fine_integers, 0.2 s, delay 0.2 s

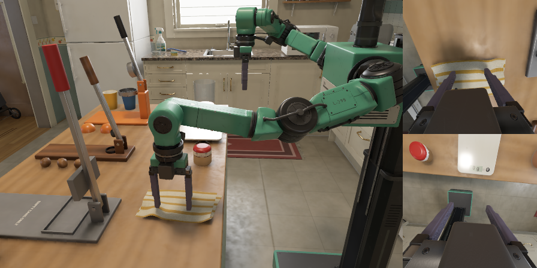R 400 -132 220, 0 0 -100, 0 -100 0, 80. L 587 355 33, 0 -1 -100, 100 -5 0, 70. Camera 445 932 485, 10 -91 -41, -99 -10 -2
39965,-13151,21987,31408,-11,-30,8000,58671,35454,3328,22748,21587,-111,6989

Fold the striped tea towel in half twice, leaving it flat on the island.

39982,-13168,21977,31411,-11,-15,8000,58615,35431,2684,22751,21585,-118,6989
